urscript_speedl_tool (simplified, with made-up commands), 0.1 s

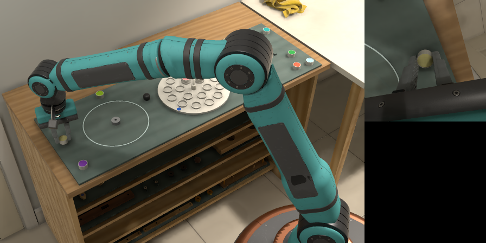R -376 1083 1075, 0 100 0, -93 0 -37, 25. Camera 1123, -1 69 72, 100 2 0

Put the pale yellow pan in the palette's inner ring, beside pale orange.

speedl(in_tool([-0.024, -0.177, -0.151, 0.00, 0.00, 0.00]), a=5)
rq_move(219)
